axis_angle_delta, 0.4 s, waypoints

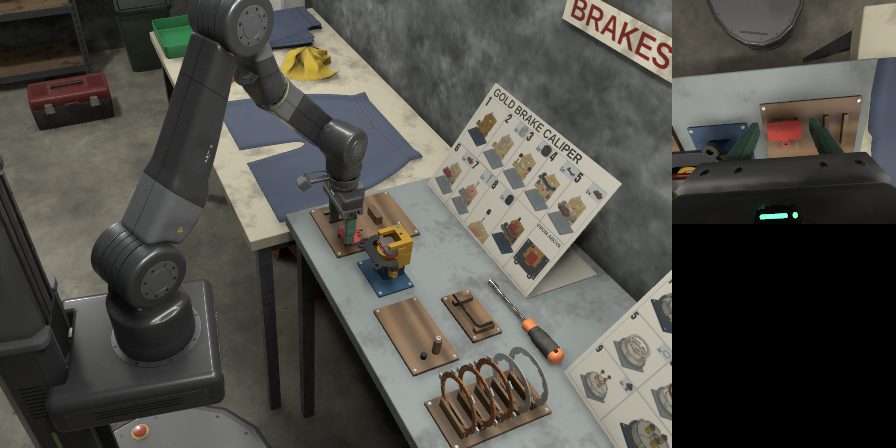R 469 201 54, 0 0 -100, -17 98 0, 71. Base. Camera 196 -799 970, 19 73 -66, 97 -23 2

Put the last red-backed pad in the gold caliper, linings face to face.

position: 0.1 -0.1 -2.4; rotation: 0.77 -0.64 0.06 0.1
